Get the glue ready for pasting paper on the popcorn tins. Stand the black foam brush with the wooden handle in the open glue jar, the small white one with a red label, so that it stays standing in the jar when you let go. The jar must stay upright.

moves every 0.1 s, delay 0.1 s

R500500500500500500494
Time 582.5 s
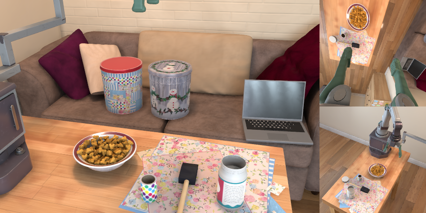C527 R495536450500600499526500597100

R501504493500497500500
R504511482500491500489
R506517470500485500500
R507523461500481500494
R508526457500479500500
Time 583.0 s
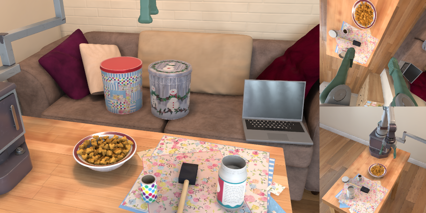C527 R497543437500600500505500600082

R509527457500478500494
R509528458500478500500
R509529458500477499494
R509530459500477499500
R509532460499477500493
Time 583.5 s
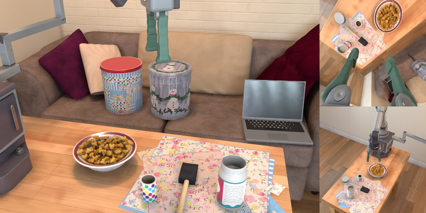C527 R502559414500600501463499593070

R510533462499476500500
R510535463499476499494
R510537467500476499500
R510540470500476500494
R511542473499476500500
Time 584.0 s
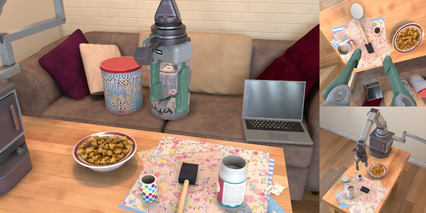C527 R507579394499600501426499567052

R511545476499475499500
R511547481500476499500
R511548486500477499500
R509542491499480499500
R507532495499485499500
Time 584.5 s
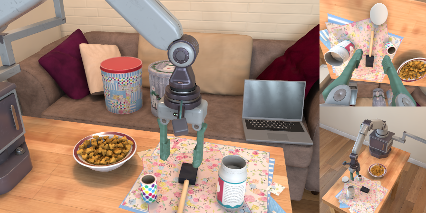C527 R513605385500600500404500529052

R504519498500491500500
R502508500
hold
R500499500
hold
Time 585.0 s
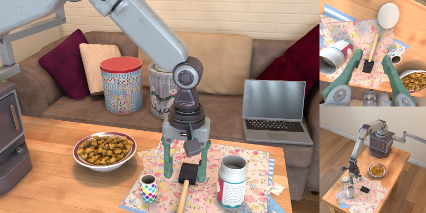C527 R514610384500600500402499522052

hold
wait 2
R499512501500500500476
R497524502
R498531501
R499532500
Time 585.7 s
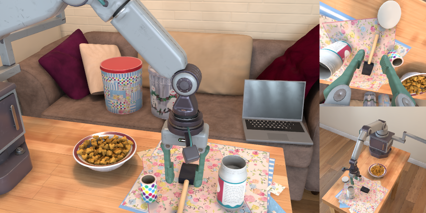C527 R513617385500600500402499522028

R500528500
R500522500
R501514500
R500506500
R500502500
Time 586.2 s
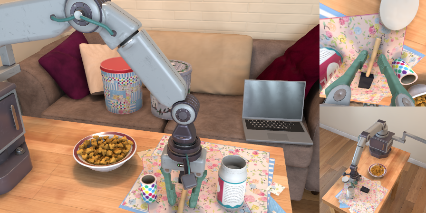C527 R513629385499600500402499522028

hold
R500500500500500500490
R500501500500500500490
R500501500500500500490
R500500500500500500491
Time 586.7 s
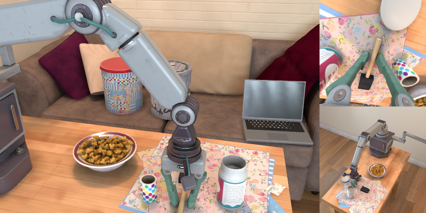C527 R513629385500600500402500522018

R500500500500500500491
R500500500500500500495
R500500500500500500495
R500500500500500500495
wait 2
R500489500499500500500
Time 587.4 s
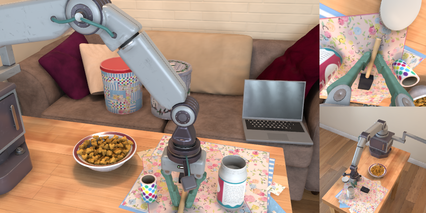C527 R513629385500600500402500522010

R500477500497499500500
R501467499491498500500
R501463498485496499500
R503462498482495499500
R505463498482496500500
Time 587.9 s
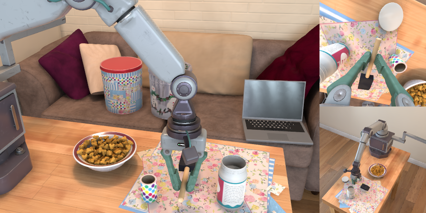C527 R514614384502599484402505517010

R507463498482496500500
R509464498483495500500
R511465498483495499500
R512467499482496499500
R513468499482496499500
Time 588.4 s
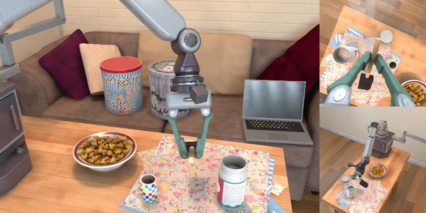C527 R519594383506588453401510506010

R514470499482496500500
R514472499482495500500
R515474500483495499500
R515476499483495499500
R515477499482495499500
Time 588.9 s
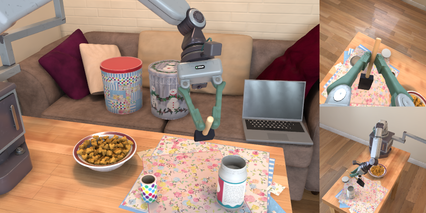C527 R527578383512567427401511494010

R515479500482496499500
R515482500482496499500
R514485500483495499500
R514487500483495499500
R512489500482495500500
